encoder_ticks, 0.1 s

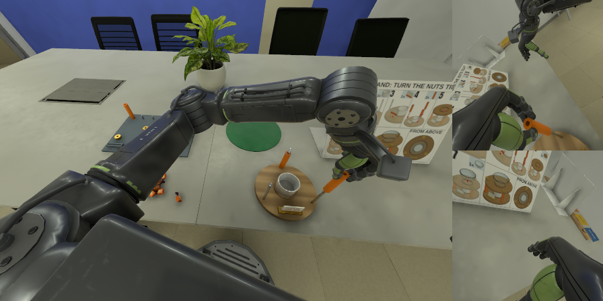R joints -13 67 31 123 -129 91 -135, 383 -479 115, -1 0 -100, 86 -50 -1, 96, tips 15 -12 123, 21 106 124, 4 106 125, -13 107 122, -28 104 102. L joints 85 1 -69 102 70 -78 29, 360 -174 199, 1 -2 -100, -37 93 -2, 12, tips 15 -33 124, 24 -59 125, 7 -60 125, -10 -43 56, -22 -42 51. Torso joints 297. Base. Head 20 50. Camera 93 23 510, 60 22 -77, 34 -94 0
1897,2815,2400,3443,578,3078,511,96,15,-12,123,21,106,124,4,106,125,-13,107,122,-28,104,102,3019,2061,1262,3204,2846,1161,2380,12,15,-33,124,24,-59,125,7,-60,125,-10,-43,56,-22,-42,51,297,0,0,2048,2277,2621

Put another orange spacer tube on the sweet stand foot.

1897,2816,2400,3443,578,3078,511,96,15,-12,123,21,106,124,4,106,125,-13,107,122,-28,104,102,3008,2064,1253,3208,2835,1169,2380,0,15,-49,119,22,-52,123,6,-52,121,-11,-43,56,-21,-41,51,297,0,0,2048,2277,2621
